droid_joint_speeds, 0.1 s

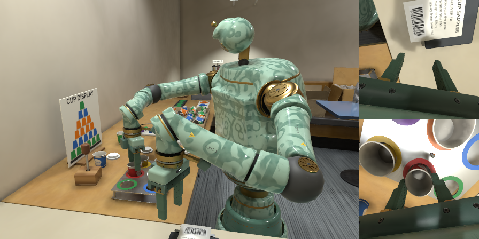R joints 91 17 -89 86 115 -106 89, 515 -42 77, 0 1 -100, -25 97 1, 48. L joints 63 58 -43 109 129 -139 45, 472 336 132, 1 0 -100, 75 66 0, 57. Torso joints 272. Base. Camera 609 872 518, -28 -92 -28, -96 29 -1

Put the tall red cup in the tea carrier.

[-0.06, 0.02, -0.01, -0.01, -0.08, 0.04, -0.04, 0.58, 0.00, 0.00, 0.00, 0.00, 0.00, 0.00, 0.00, 0.48, 0.000, 0.000, 0.000, 0.00]
